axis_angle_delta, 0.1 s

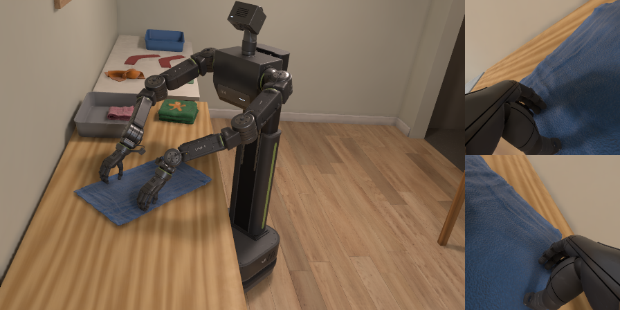R 697 -109 15, 5 0 -100, 100 -2 5, 46, tips 13 10 105, 18 69 105, 3 69 105, -10 69 102, -23 71 92. L 701 120 15, 5 0 -100, -100 3 -5, 46, tips 13 -10 104, 17 -69 105, 4 -69 105, -10 -70 103, -23 -71 92. Base. Camera 1579 1221 964, -69 -56 -46, -67 74 10

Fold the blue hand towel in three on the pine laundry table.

right position: 0.0 0.0 -0.5; rotation: -0.37 -0.93 -0.02 0.2; gripper: 4.1; thumb: 0.0 0.5 0.0; index: 0.0 -0.3 0.0; middle: 0.0 -0.2 0.0; ring: -0.1 -0.4 0.0; little: 0.0 -0.4 0.0
left position: 0.0 0.0 -0.5; rotation: 0.21 -0.97 -0.14 0.3; gripper: 4.2; thumb: 0.0 -0.5 0.0; index: 0.0 0.3 0.0; middle: 0.0 0.2 0.0; ring: 0.0 0.4 0.0; little: 0.0 0.4 0.0
base: 0.0 0.0 0.0
